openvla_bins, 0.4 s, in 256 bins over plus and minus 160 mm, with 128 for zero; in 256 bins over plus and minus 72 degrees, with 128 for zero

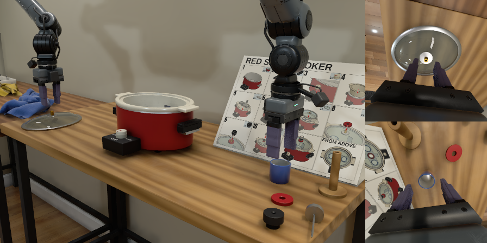R 233 62 859, 0 96 27, -68 20 -71, 72. L -488 -75 1355, 0 96 26, 68 -19 71, 40. Base. Camera 369, 0 -96 -26

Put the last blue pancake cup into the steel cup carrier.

127 151 133 128 128 128 194 128 128 128 128 128 128 108 128 128 128
